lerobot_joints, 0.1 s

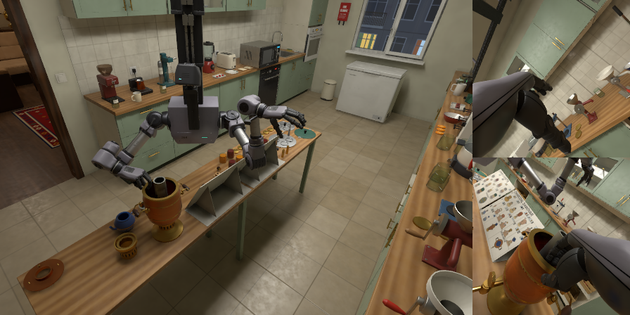R joints 34 39 118 101 -100 -31, 459 -230 299, 5 30 -95, 10 95 30, 26, tips 15 27 125, 22 67 126, 5 67 125, -11 40 64, -27 38 57. L joints 72 17 118 137 110 165, 511 433 624, 27 67 -69, -50 -51 -69, 96, tips 15 12 123, 26 -105 124, 5 -106 125, -16 -106 122, -40 -102 103. Torso joints 366. Base. Camera 1442 101 1117, -83 9 -55, 9 100 4
{"right_j1.pos": 33.8, "right_j2.pos": 38.8, "right_j3.pos": 118.2, "right_j4.pos": 101.0, "right_j5.pos": -99.6, "right_j6.pos": -31.2, "right_grip.pos": 27, "right_thumb_x.pos": 15.3, "right_thumb_y.pos": 26.5, "right_thumb_z.pos": 124.6, "right_index_x.pos": 22.3, "right_index_y.pos": 67.2, "right_index_z.pos": 125.6, "right_middle_x.pos": 5.0, "right_middle_y.pos": 67.0, "right_middle_z.pos": 125.5, "right_ring_x.pos": -11.3, "right_ring_y.pos": 39.6, "right_ring_z.pos": 63.6, "right_little_x.pos": -27.2, "right_little_y.pos": 38.0, "right_little_z.pos": 57.1, "left_j1.pos": 72.2, "left_j2.pos": 17.3, "left_j3.pos": 118.4, "left_j4.pos": 136.8, "left_j5.pos": 109.7, "left_j6.pos": 164.6, "left_grip.pos": 100, "left_thumb_x.pos": 15.0, "left_thumb_y.pos": 12.0, "left_thumb_z.pos": 123.1, "left_index_x.pos": 25.9, "left_index_y.pos": -105.4, "left_index_z.pos": 124.4, "left_middle_x.pos": 5.0, "left_middle_y.pos": -106.2, "left_middle_z.pos": 125.3, "left_ring_x.pos": -16.1, "left_ring_y.pos": -106.3, "left_ring_z.pos": 121.7, "left_little_x.pos": -39.7, "left_little_y.pos": -102.0, "left_little_z.pos": 103.2, "t1.pos": 366.3, "forward.pos": 0.0, "left.pos": 0.0, "turn_left.pos": 0.0}

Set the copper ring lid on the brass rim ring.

{"right_j1.pos": 34.8, "right_j2.pos": 38.8, "right_j3.pos": 118.1, "right_j4.pos": 101.5, "right_j5.pos": -100.0, "right_j6.pos": -30.3, "right_grip.pos": 26, "right_thumb_x.pos": 15.4, "right_thumb_y.pos": 27.1, "right_thumb_z.pos": 124.8, "right_index_x.pos": 22.0, "right_index_y.pos": 66.7, "right_index_z.pos": 125.6, "right_middle_x.pos": 5.0, "right_middle_y.pos": 66.6, "right_middle_z.pos": 125.6, "right_ring_x.pos": -11.5, "right_ring_y.pos": 39.9, "right_ring_z.pos": 65.5, "right_little_x.pos": -27.5, "right_little_y.pos": 38.1, "right_little_z.pos": 58.5, "left_j1.pos": 72.3, "left_j2.pos": 17.3, "left_j3.pos": 118.4, "left_j4.pos": 136.8, "left_j5.pos": 109.7, "left_j6.pos": 164.6, "left_grip.pos": 100, "left_thumb_x.pos": 15.0, "left_thumb_y.pos": 12.0, "left_thumb_z.pos": 123.1, "left_index_x.pos": 25.9, "left_index_y.pos": -105.4, "left_index_z.pos": 124.4, "left_middle_x.pos": 5.0, "left_middle_y.pos": -106.2, "left_middle_z.pos": 125.3, "left_ring_x.pos": -16.1, "left_ring_y.pos": -106.3, "left_ring_z.pos": 121.7, "left_little_x.pos": -39.7, "left_little_y.pos": -102.0, "left_little_z.pos": 103.2, "t1.pos": 366.3, "forward.pos": 0.1, "left.pos": 0.2, "turn_left.pos": 0.0}
